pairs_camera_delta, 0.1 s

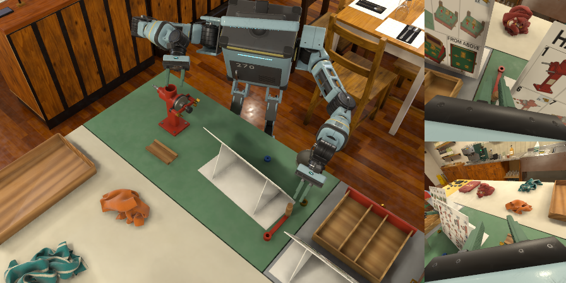R -160 -245 1695, -8 96 -28, -100 -6 6, 50. L 337 218 1562, -46 88 7, -81 -46 36, 14. Base. Camera 1501, 0 -65 -76

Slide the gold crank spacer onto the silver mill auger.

R: position x=+0 y=+0 z=+0 | L: position x=-1 y=+2 z=+2 rotation rx=+0.0 ry=+0.0 rz=-0.4 | base forward=+0 left=+0 turn_left=+0.0
